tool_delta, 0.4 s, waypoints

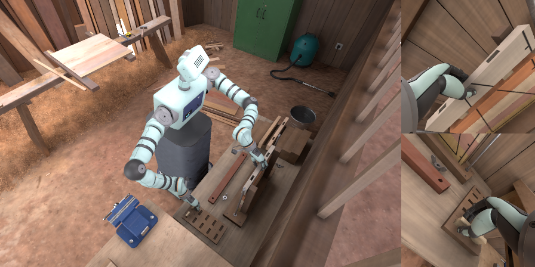R -36 1242 481, 0 100 0, 80 0 -60, 21, tips 13 22 105, 18 56 105, 3 57 105. L 296 984 589, 15 98 -10, -78 18 60, 17, tips 13 -33 104, 17 -63 106, 2 -63 106. Base. Camera 1286, 0 77 64, 100 0 0

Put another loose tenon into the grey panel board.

R500500500500500500485t501508500i500493500m500492500 L500500499500500500485t500485494i500509499m501508498 B500500500
